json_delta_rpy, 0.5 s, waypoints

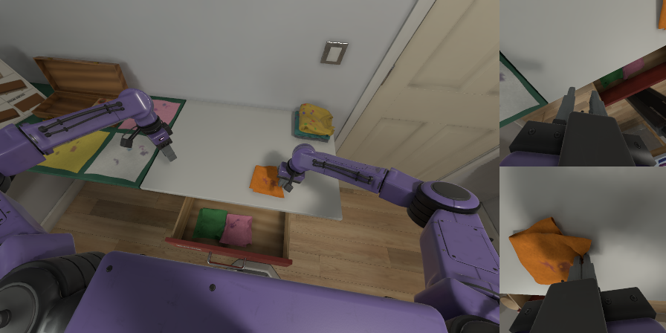R 502 -71 815, 1 21 -98, -5 -98 -21, 5. L 473 361 972, -9 -11 -99, -61 -78 14, 29. Base. Head 9 57. Camera 117 11 1519, 54 8 -84, 15 -99 0

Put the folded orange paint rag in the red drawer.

{"right": {"position": {"x": 0.9, "y": 15.2, "z": 47.8}, "rotation": {"roll": -2.6, "pitch": 0.2, "yaw": 0.0}, "grip": 0.05}, "left": {"position": {"x": 1.2, "y": 0.0, "z": -0.6}, "rotation": {"roll": 0.0, "pitch": 0.1, "yaw": 0.0}}}
